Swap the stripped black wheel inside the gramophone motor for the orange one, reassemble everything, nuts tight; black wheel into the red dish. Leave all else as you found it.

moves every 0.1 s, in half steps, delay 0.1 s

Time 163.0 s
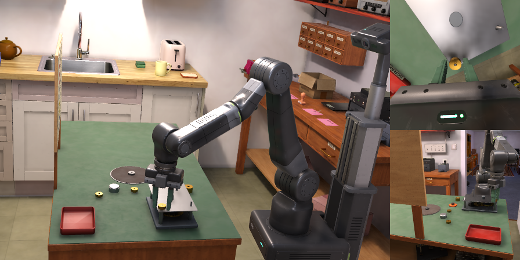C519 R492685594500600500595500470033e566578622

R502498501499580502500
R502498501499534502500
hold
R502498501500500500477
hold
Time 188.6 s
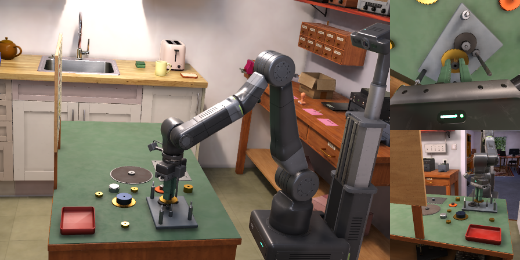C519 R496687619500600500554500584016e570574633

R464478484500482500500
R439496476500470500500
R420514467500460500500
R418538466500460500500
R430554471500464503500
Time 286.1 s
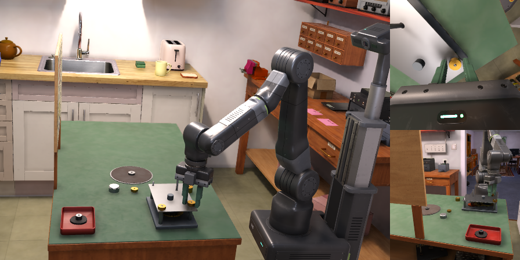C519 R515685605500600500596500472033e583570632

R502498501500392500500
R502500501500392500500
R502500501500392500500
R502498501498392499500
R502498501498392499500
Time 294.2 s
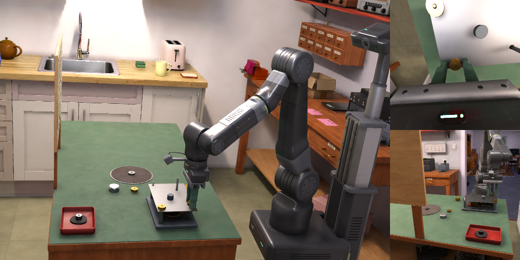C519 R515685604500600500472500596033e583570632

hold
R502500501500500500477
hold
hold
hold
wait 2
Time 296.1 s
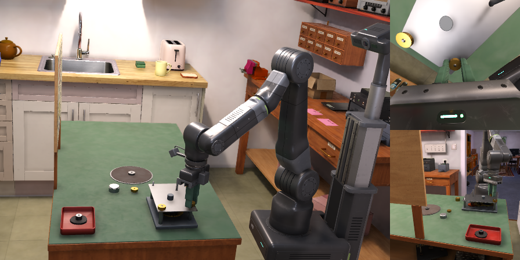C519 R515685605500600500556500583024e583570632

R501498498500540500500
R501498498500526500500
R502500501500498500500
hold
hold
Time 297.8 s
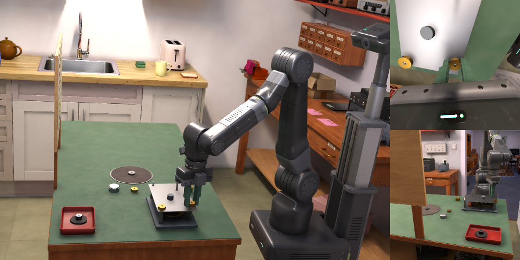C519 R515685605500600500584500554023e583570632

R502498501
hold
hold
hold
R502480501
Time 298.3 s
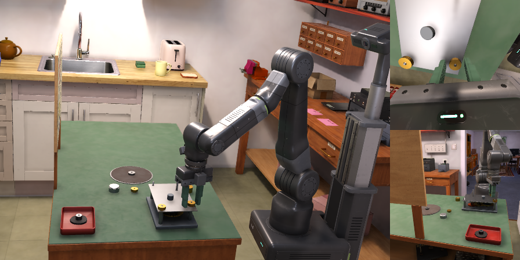C519 R515685605500600500585500553038e583570632

R500460503500498500500
R492448512500488500500
R479446521500474500504
R461454538500454500500
R447462555500434500500
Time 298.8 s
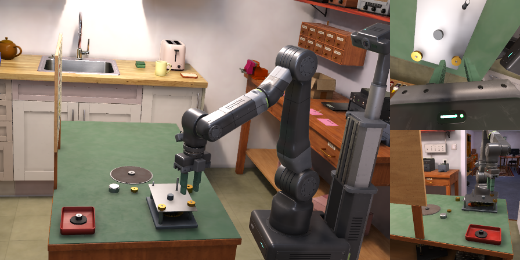C519 R511674608500600500576500565038e587569635

R438476565500424500500
R434488567500420500500
R432498565500418500500
R434504567500416500500
R434512567502416501500
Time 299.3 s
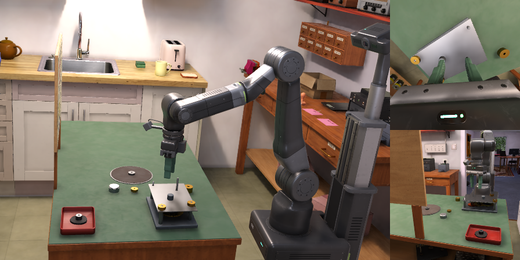C519 R493670625500600499512501599042e578571638

R434518567502418501500
R435526565502420501500
R438534565502420501500
R440544562500424500500
R444554555500430500500
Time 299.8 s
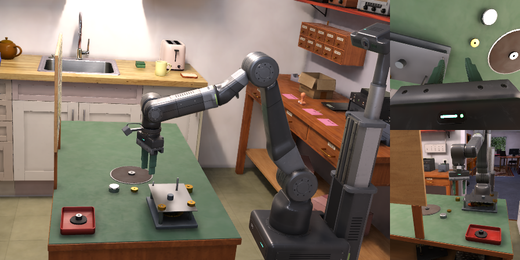C519 R475677644501600500439501579042e560578640

R455564546500442503500
R468566533500458503500
R484556518502476501500
R495542506502490501500
R502520501
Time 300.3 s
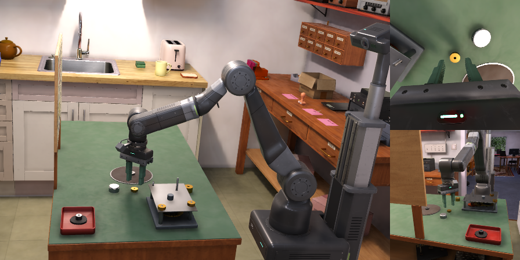C519 R465694653501600500413501548042e544587643

R503504500
R503498500500500500500
hold
R500500500
R501512498
R501526498
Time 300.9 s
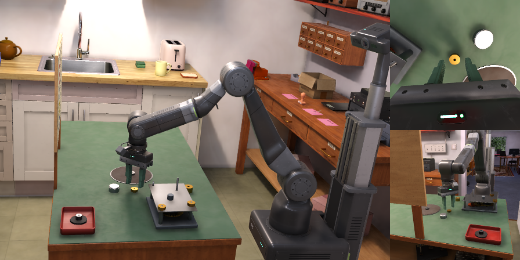C519 R465696653501600500412500548042e543588643

R503526500
R503520500
R503510500
hold
hold
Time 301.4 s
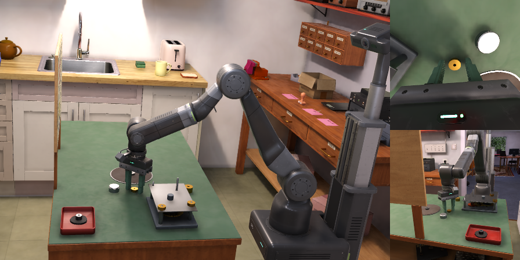C519 R465701653501600500412500548042e540590643

R503498500500500500467
hold
hold
hold
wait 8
R503486500
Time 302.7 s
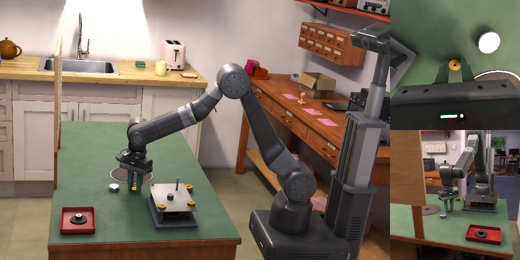C519 R465701653501600500412500548024e540590643

R504472498499498502500
R505460494499486502500
R511454491500468500500
R516454485500446500500
R521456479500430500500
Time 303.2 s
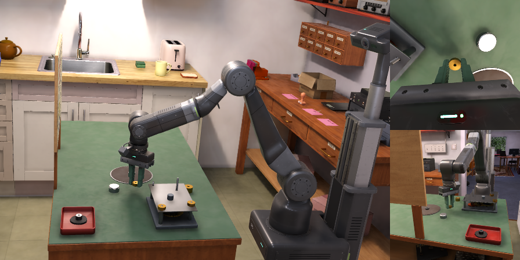C519 R466694652500600500407500537024e545586643

R525460477500422500500
R525464477500420500500
R524468476500420500500
R523472477500420500500
R524476479500420500500
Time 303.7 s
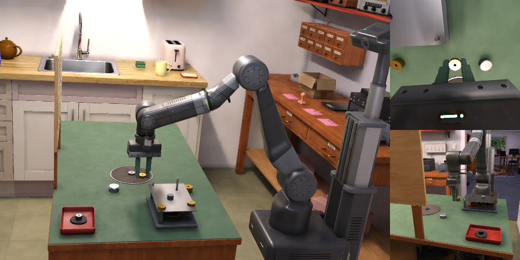C519 R472683646500600500406500465024e554581641

R525478477500420500500
R525480477500420500500
R525484477500420500500
R523490477500422500500
R520494480498428499500
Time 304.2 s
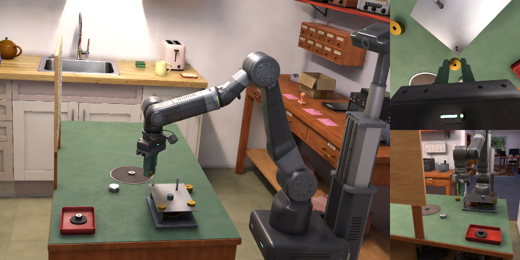C519 R479678639500600500457500410024e561577639

R516502485498446499500
R512510489499466502500
R507508495499484502500
hold
R502500501500500500500
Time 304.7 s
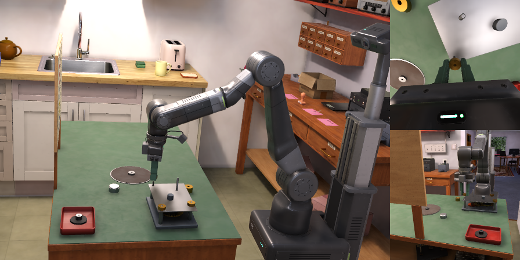C519 R482679636500600500500500400024e563576638

hold
hold
R502502501
R502506501
R502508501
R503508500
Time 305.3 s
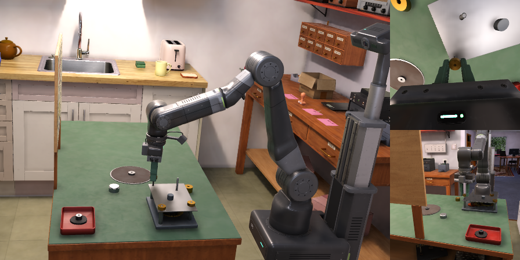C519 R482680636500600500500500400024e563576638

R503510500
R502510501
R502508501
R503508500
R503508500
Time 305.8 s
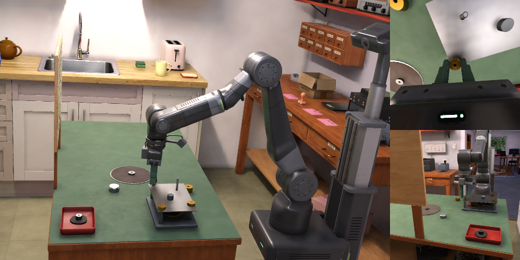C519 R482683636500600500500500400024e561577638

R502508501
hold
R502500501
hold
hold
R502500501502546501500
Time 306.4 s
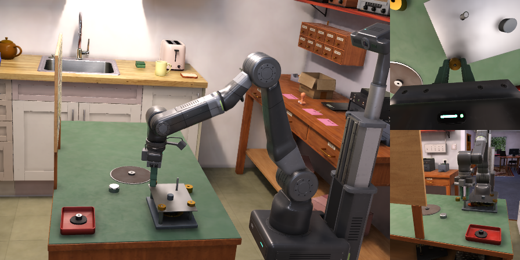C519 R482685636500600500500500400024e561577638

R502500501502592501500
R502500501500606500500
R502500501500608500500
R502500501500608500500
R502500501500608500500
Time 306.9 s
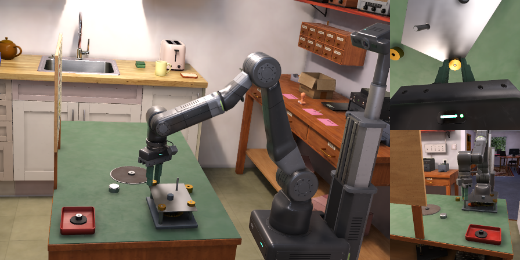C519 R482685636500600500424500435024e561577638

R502500501500608500500
R500500500500608500500
R500500500500608500500
R500500500500608500500
R500500500500608500500
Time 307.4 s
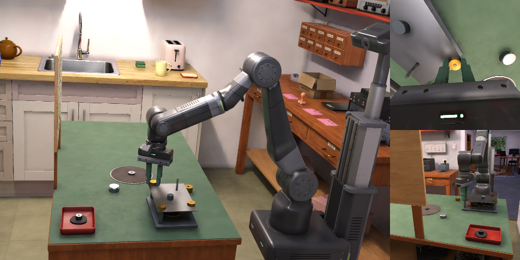C519 R482685636500600500405500532024e561577638

R500500500500608500500
R500500500500608500500
R500500500500608500500
R500500500500608500500
R500500500500608500500
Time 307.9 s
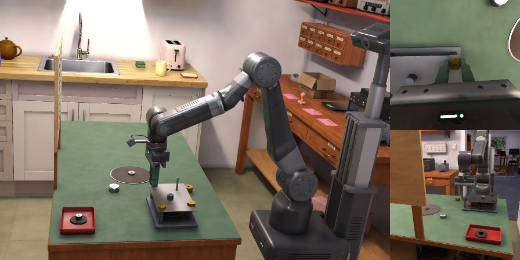C519 R482685636500600500480500598024e561577638

R500500500500608500500
R500500500500608500500
R500500500500610500500
R500500500500610500500
R500500500500608500500
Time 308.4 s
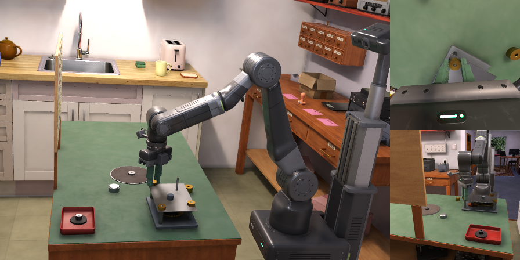C519 R482685636500600500575500567024e561577638

R502500501500608500500
R502500501500608500500
R502500501500608500500
R502500501500608500500
R502500501500608500500
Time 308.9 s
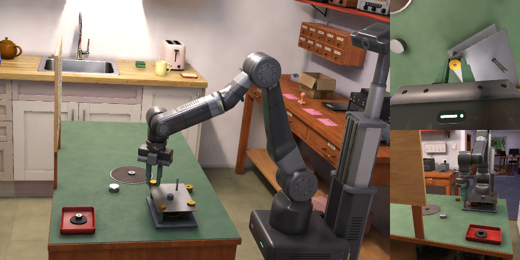C519 R482685636500600500595500470024e561577638

R502500501500608500500
R502500501500600500510
R502500501500562500509
R502500501500522500500
hold
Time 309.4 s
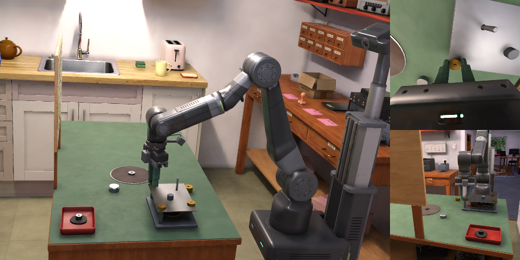C519 R482685636500600500545500411024e561577638

hold
hold
R503500500500492500500
R503498500500454500500
R503498500500412500500
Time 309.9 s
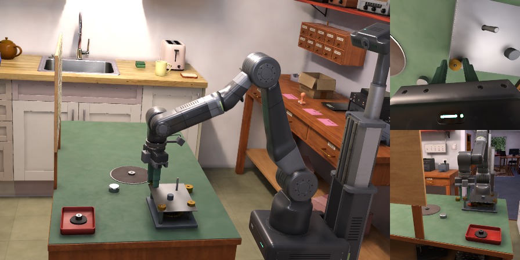C519 R482685636500600500551500414033e561578638

R502498501500394500500
R502498501500392500500
R503498500500392500500
R503498500499392502500
R502498501499392502500
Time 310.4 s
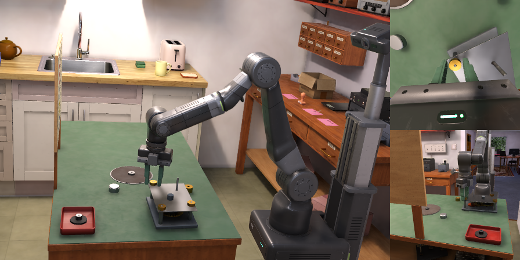C519 R482685636500600500600500497033e561578638

R502498501500392500500
R501498498500392500500
R501498498500392500500
R503498500500392500500
R503498500500392500500
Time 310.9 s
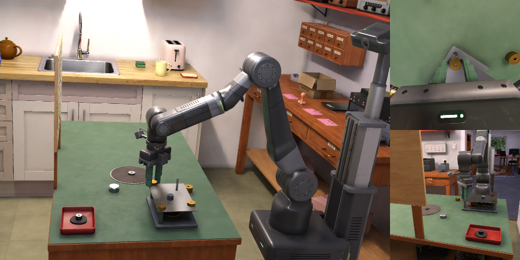C519 R482685636500600500553500585033e561577638

R502498501500392500500
R502498501500392500500
R503500500500392500500
R503500500500392500500
R503498503500392500500
